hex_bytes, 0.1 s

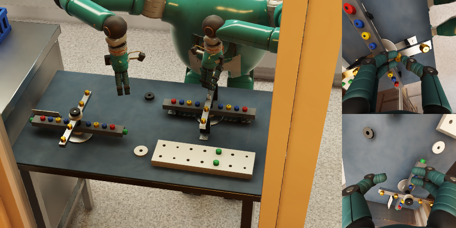R -202 1151 1437, 0 100 0, 15 0 -99, 47, tips 0 -33 129, 12 32 131, -12 31 131. L 99 1204 1507, 0 100 0, 60 0 80, 5, tips 0 12 144, 12 -11 146, -12 -10 145. Base. Camera 1303, -2 66 75, 100 4 0

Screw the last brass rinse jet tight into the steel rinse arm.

8008008008008008009FF8008008008008008008008008007FF7FE7FB7FF807A9AFFF80081480C8007F080B8007EF80B800800800
